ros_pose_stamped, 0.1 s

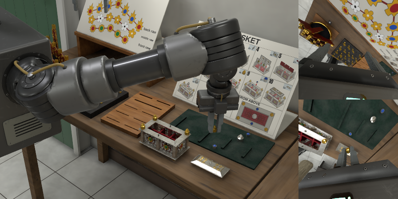R 528 -358 107, 0 0 -100, 84 -55 1, 12. L 535 318 288, 0 0 -100, 64 -77 0, 110. Base. Camera -223 -975 788, 54 66 -52, 78 -63 1
right_pose: {position: {x: 0.5276, y: -0.3581, z: 0.1065}, orientation: {x: 0.879, y: 0.477, z: 0.001, w: 0.003}}
right_gripper: {position: 0.0124}
left_pose: {position: {x: 0.5355, y: 0.3183, z: 0.2876}, orientation: {x: 0.940, y: 0.340, z: 0.000, w: 0.002}}
left_gripper: {position: 0.1100}
base: {forward: 0.0000, left: 0.0000, turn_left: 0.000}

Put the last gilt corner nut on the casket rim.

right_pose: {position: {x: 0.4992, y: -0.3428, z: 0.1063}, orientation: {x: 0.743, y: 0.669, z: 0.000, w: -0.001}}
right_gripper: {position: 0.0000}
left_pose: {position: {x: 0.5355, y: 0.3183, z: 0.2874}, orientation: {x: 0.940, y: 0.340, z: 0.000, w: 0.002}}
